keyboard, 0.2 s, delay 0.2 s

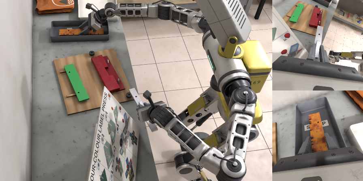R -234 1288 1496, -75 66 -6, -9 -1 100, 47. L 88 1166 895, -31 62 72, 92 0 40, 14. Base. Camera 1314, 4 77 64, 100 -5 0

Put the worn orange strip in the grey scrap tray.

R> d1 z15 L> x5
